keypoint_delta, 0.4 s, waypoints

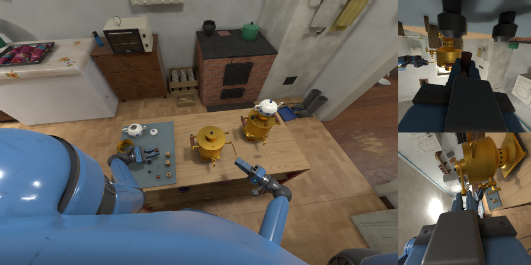R 194 670 282, -74 3 67, 0 100 -4, 12. L -258 790 401, 88 25 40, -38 -13 91, 20. Base. Head 14 56. Camera 881, 0 82 57, 100 0 0

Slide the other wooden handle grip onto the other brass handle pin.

R499550522501505499501481501 L521451534518524448490532486 B500500500
